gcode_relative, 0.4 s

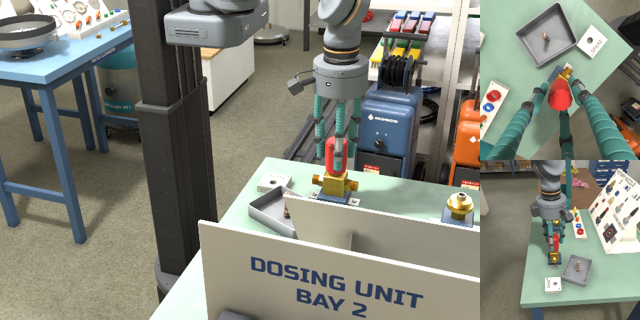R 489 -393 108, 0 0 -100, -98 21 0, 52. Camera 694 -1343 654, -35 80 -50, 93 37 -5

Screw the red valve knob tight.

G91 G1 X0.0 Y0.0 Z0.0 A0.0 B0.0 C0.4 S11.5
